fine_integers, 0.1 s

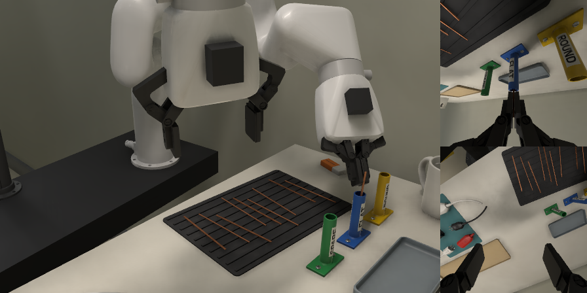R 530 -25 243, -1 7 -100, 56 83 5, 89. L 617 236 117, 45 -45 -77, 69 72 -2, 2. Camera 825 -405 445, -55 73 -41, 80 60 0
52986,-2520,24336,-9065,-29692,-1009,8900,61668,23592,11718,9165,23014,-3560,196

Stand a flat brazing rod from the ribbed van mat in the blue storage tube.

52997,-2513,24338,-9065,-29692,-1011,8900,61666,23610,11690,9163,23018,-3552,1696
